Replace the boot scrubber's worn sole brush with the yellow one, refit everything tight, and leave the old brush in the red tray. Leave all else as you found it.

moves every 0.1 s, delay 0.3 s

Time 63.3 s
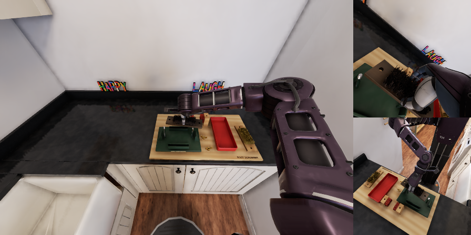C544 R510608357500600500523500597044t513512604i520568605m506568605r492535548l482534544e563542306

R535501504500519499500e506494496
R535502504500519499500
R535503504500519499500
R535504504500519500500
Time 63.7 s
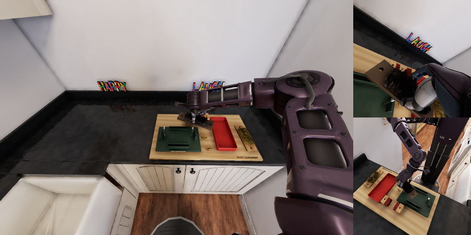C544 R525608358499600500548500588044t513512604i520568605m506568605r491535547l482535543e567537304

R535506504500520500500e504500498
R534508503500519499500e501498499
R534509504500519499500e501503500
R533511503500519500500
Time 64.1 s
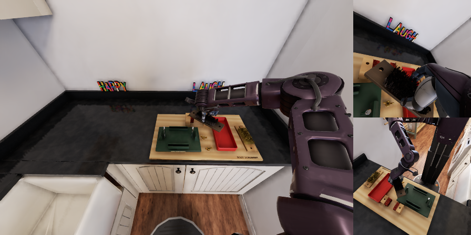C544 R540609360500600500570500571044t513512604i520568605m506568605r491535547l482535543e571538302

R532514503500519500500
R531517503501519499500
R527521503501519499500
R524525502500519499500
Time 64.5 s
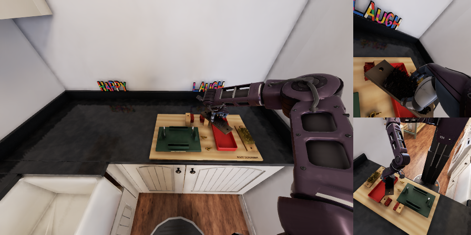C544 R555613362500600499587501550044t513512604i520568605m506568605r491535547l482535543e572539302

R518527501500518500500
R511528500500517500500
R504522500501512500500
R501513499500506499500i499480496m499480495r500501500
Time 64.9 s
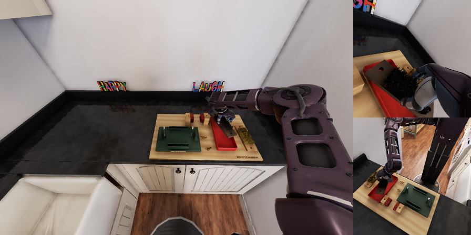C544 R566622363500600500597500525044t513512604i520568605m506568605r491535547l482535543e571546303

R500505499
R499501499
R499500499
hold
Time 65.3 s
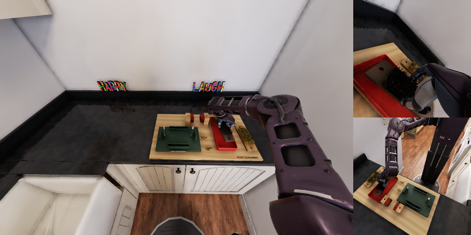C544 R570632363500600500600500508044t513512604i520568605m506568605r491536547l482535543e567554305

hold
R498511499501500500500
R498522500
R499527501
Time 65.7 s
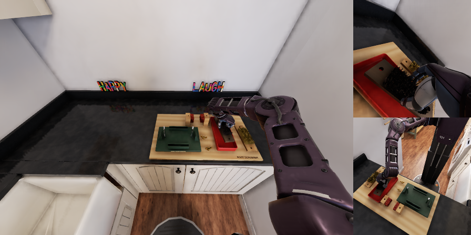C544 R570632364500600499600500508044t513512604i520568605m505568605r491536547l482535543e566555306

R499522501
R499515500
R499506499
R499501499
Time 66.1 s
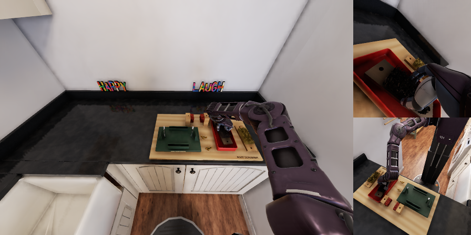C544 R570641364500600500600500507044t513512604i520568605m505568605r491536547l482535543e564560306

hold
hold
R499500499t503530492i499485498m499485496
Rt501511499i500495500m500495499
Rt500499500i500501500m500501500
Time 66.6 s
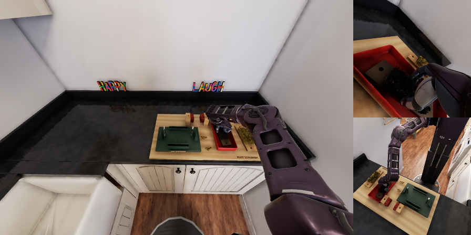C544 R570644365500600500600500507044t513512604i521568605m505568605r491536547l482535543e562564307

R499499499t500497500i500503500m500503500
R499498499t500496500i500505500m500505500
R499495499t500490500i499510500m500510500r500498502l500499501
R499483499t500493500i499506500m500506500r500498505l500498504
R502470498500501500500t500497500i499501500m500501500r500499504l500499504
R513466495r500500503
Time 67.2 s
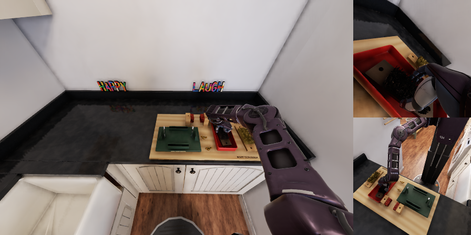C544 R569644365500600500600500508051t513508605i521571605m505572606r491536547l482535543e562564307

R526471492500501500500t500502500i500498500m500498500r500500502
R541479489500502500500l501500501
R550486487r500500502l500500501
R554494486500502500500l500500501
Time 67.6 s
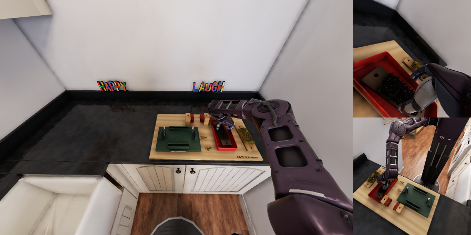C544 R571635364500600500600500507061t513502605i520576606m505576606r492534551l482533547e567557306

R552499486500502500500r500500502l500500501e525498483
R544505488500502500500l501500501e519503488
R532508491e511504492
R516509494l500500501e505507496
